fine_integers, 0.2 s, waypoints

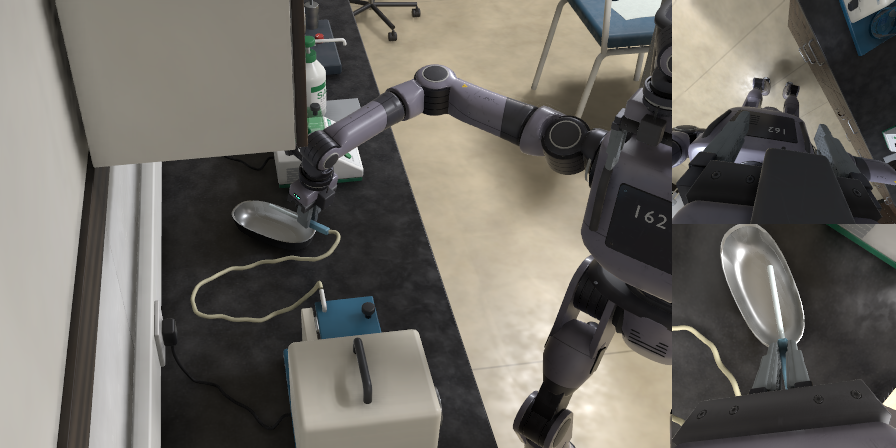R 313 -680 939, -5 -22 -97, -99 10 3, 13. L 275 -46 1331, 0 0 -100, 0 -100 0, 94. Camera 1410 218 2161, -60 -45 -66, -60 80 0
31318,-68032,93854,19743,-21849,1924,1263,27546,-4594,133065,31401,4,10,9400

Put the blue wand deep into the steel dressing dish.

31403,-72209,93891,21774,-20337,2063,11,27557,-4595,133054,31412,3,2,9400
